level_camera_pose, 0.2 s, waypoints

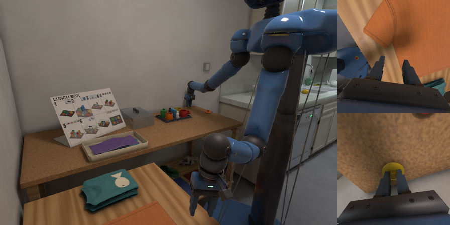R 207 492 1844, -7 98 18, -93 0 -37, 19. L 113 466 490, -12 99 -1, -99 -12 -10, 47. Base. Camera 516, 1 29 96, 100 -2 0
R552623711493598518407500463019 L528617373488599499401488490047 B500500500

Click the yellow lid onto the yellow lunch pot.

R551622711493598518407500463014
